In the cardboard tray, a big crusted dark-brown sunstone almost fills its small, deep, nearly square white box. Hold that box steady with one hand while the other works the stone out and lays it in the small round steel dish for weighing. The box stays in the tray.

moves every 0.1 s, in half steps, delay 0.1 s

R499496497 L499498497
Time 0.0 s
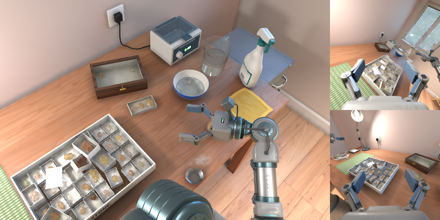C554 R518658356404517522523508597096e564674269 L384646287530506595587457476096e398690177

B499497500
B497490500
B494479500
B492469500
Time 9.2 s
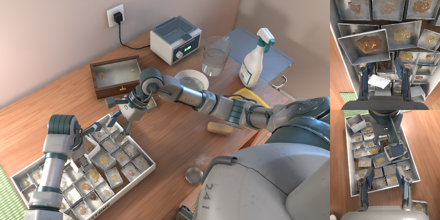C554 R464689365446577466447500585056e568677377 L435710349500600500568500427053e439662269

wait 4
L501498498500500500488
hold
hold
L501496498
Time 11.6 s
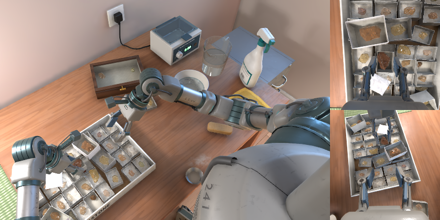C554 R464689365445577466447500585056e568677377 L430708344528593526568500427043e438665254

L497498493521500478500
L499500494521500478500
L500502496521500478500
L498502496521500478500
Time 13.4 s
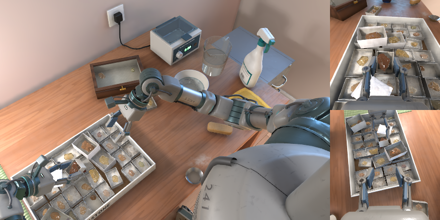C554 R464689365446577466447500585056e568677377 L428711341562553558569500427043e444674247

hold
hold
R491500492502496497500 L503498499499502502508
R477504483506494494500
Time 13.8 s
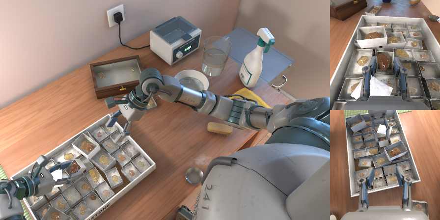C554 R464689365446577466447500585056e568677377 L428711341562553558568500427043e444674247

R469506478507494493500e453492489 L499494497
R467506477507494493500 L495492492
R465506476507494493500 L494490491
R467506477505494492500 L492490490
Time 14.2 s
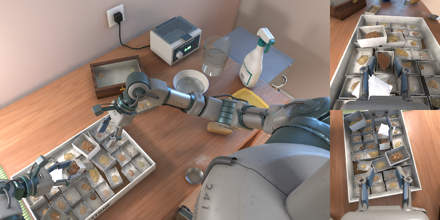C554 R457691360452581467443499582056e559675376 L427710341562553558568500427051e444673247

R467508477505494492500 L491488487499500502500
R467508477507494493500 L490486486
R467506477507494493500 L488486485
R467506477506494494500 L485488486
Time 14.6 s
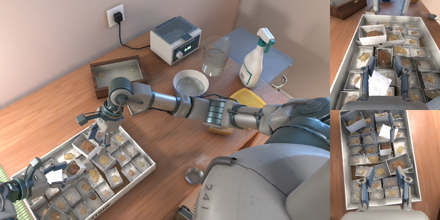C554 R449694355459586469439500579056e549671374 L425708338562554557568500427051e443672245

R467506477507492493500 L487492487
R469506478507494493500 L489492491499500502500
R471506479506494494500 L489492491
R474504481506494494500 L491494492
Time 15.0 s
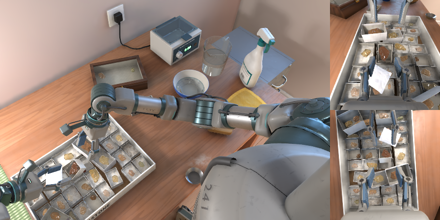C554 R441696350466589471435500576056e539667371 L421707335561554557568500427051e441671244

R477502483505496496500 L493494493
R482502487503496495500e471486479 L494494494
R493500493 L498496496
L501496498
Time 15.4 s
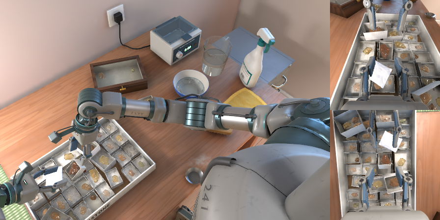C554 R436697347471592472432501573056e531663367 L419707334561554557568500427051e440670244

hold
hold
hold
hold
hold
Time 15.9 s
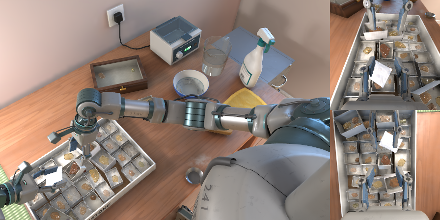C554 R436697347471592472432500573056e531663366 L419707334561554557568500427051e440670244

L504498500
hold
hold
hold
R499512494 L507494500498502496483
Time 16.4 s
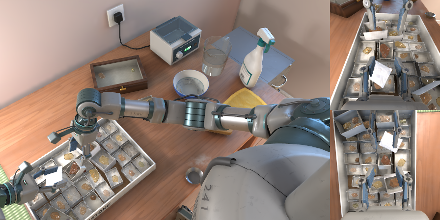C554 R436697347471591472432500573056e531663366 L419707334561554557568500427051e440670244

R495528492 L509492501494506494500
R495536490499500502500 L511492502493508493500
R495534490 L512492503492508490500
R495534490 L513492501492508490500
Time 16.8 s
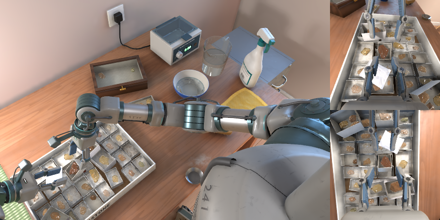C554 R435703345470591472432501573056e530664365 L420707334565554553565495424034e439669247

R494530491 L512492500493506493500
R494524494 L510494499494506494500
R499516494 L509494501496506495500
R500508496
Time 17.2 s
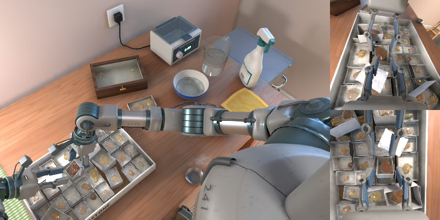C554 R433710344470591472432500573056e529665362 L422706334571552547561487422034e439667251

hold
hold
hold
hold
R503496502500502500485
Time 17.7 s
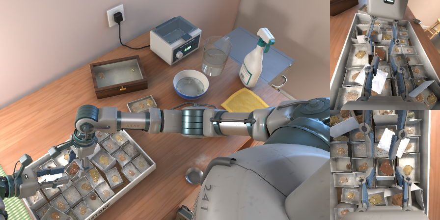C554 R433711343470591472432500573056e529665361 L422706335573552545559486421034e438667252

hold
hold
hold
R503498499500498500497
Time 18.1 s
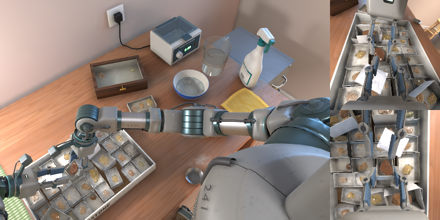C554 R433711343470591472433500574043e529665361 L422706335573552545559486421034e438667252

hold
hold
hold
R504498500497500505500 L508496503499500502500
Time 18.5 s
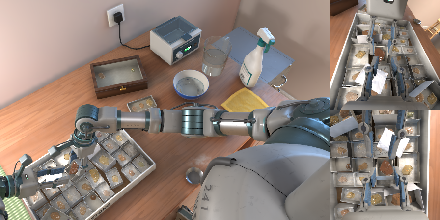C554 R433711343470591472432500573042e529665361 L422706335573552545559486421034e438667252

R504498500495500508500 L510496506495500504500
R504496500493500507500 L512496507495498504500
R504496500494500506500 L510496506497498505500
hold
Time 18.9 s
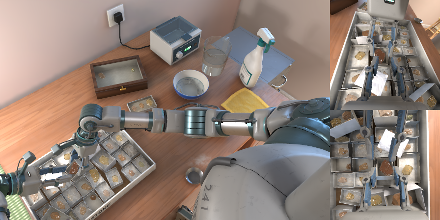C554 R433711343466589468432500573042e531667362 L424706336571554544560485422034e438667252

L504496500
hold
hold
hold
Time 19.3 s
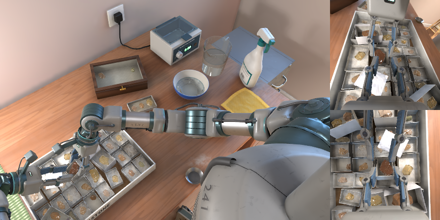C554 R433711343465588468432500573042e532667362 L424706336570555544561485422034e439667251

hold
hold
L506498501
L510502504
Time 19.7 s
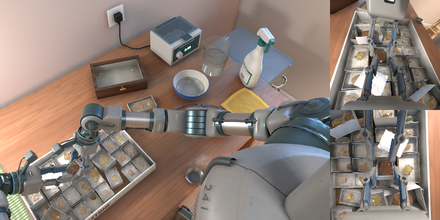C554 R433711343465588468432500573042e532667362 L424706336571555544561485422034e439667251

L510502506
L508502505
L508504505
L510508504
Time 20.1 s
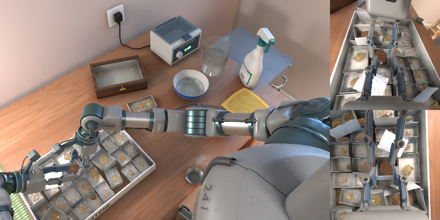C554 R433711343465588468432500573042e532667362 L426707337571555544560485422034e439668252

L508510503
R503496499 L508510503
L510506499
L513504494
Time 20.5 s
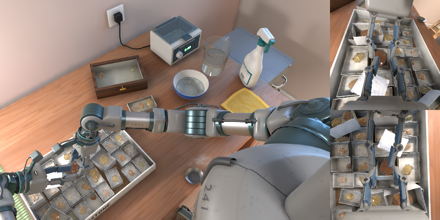C554 R433712344466588468432500573042e532667362 L427709338570555545561486422033e440668253

L515504491
L518504490
L519506488497502498500
L518504490
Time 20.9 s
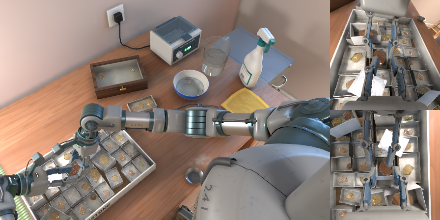C554 R433711343466588468432500573042e532667362 L428709337570555545561487422035e440669250

L514500492
L508494495
L503490495
L501484498
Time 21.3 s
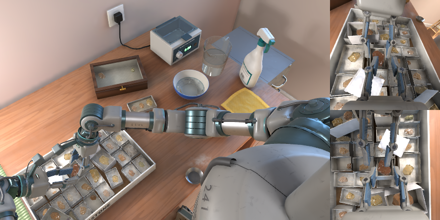C554 R433711343466588468432500573042e532667362 L428709335570555545561486422034e441670249

L498482499
L495482497
hold
hold
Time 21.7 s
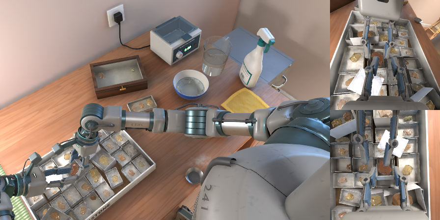C554 R433711343465588468432500573042e532667362 L427706335571555544560485422034e440669249

hold
hold
L501498503503492502466
L497502505505482503500
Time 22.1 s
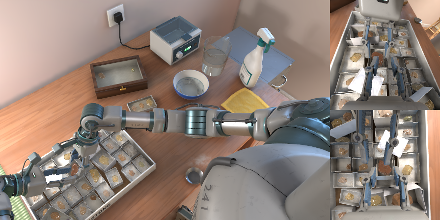C554 R433711343465588468432500573042e532667362 L427706335571555545561485422034e439668249

L494504506505478503500e517518480
L496504507505478503500
L497502508505478503500
L496504507505480503500
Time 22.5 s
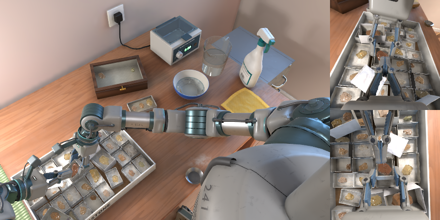C554 R433711343465588468432500573042e532667362 L425707337561555557573489432000e442672244

L501508506503488502500
L507512507
L510506506
L512498507
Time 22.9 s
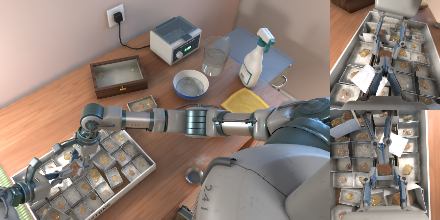C554 R433711344465588468432500573043e532667362 L425709338556554563578492437000e445674241

R501496498 L514496508
L514492511
L515490514
L515490514501500498500
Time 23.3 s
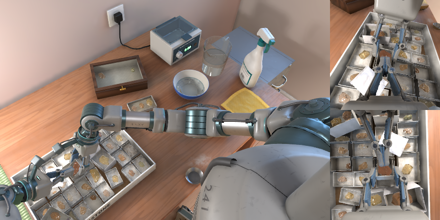C554 R433711344466588468432500573042e532667362 L426708339556554562578492438000e445674241

L517490515501500498500
L515494514
L514494511
hold
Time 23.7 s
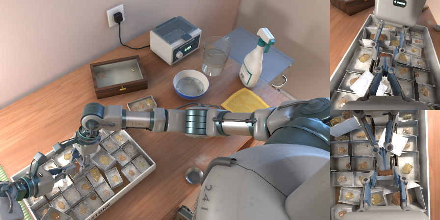C554 R434711344466588468432500573042e532667363 L428707341556554562578491438000e445674242

hold
L508498505
hold
L506500501
L504502498
L503502495
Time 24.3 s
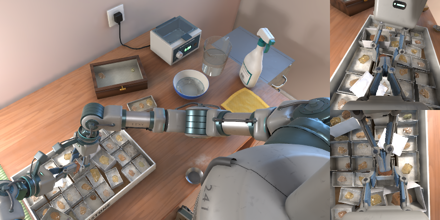C554 R433712344466588468432500573042e532667363 L428707341556554563578491438000e445674242

L501504494
L500504493
L496504491
L496504491
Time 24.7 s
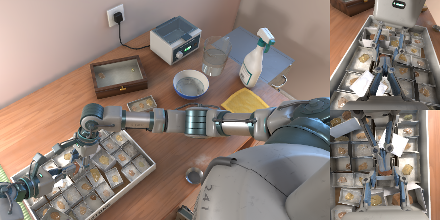C554 R433712344466588468432500573042e532667362 L428707341556553563578491438000e445674242

L499504490
L501504491
L500502493
hold
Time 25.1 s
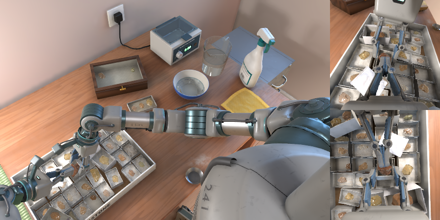C554 R433712344466588468432500573042e532667362 L426708339556554563578491438000e445674240

hold
hold
L504502498
L502504497
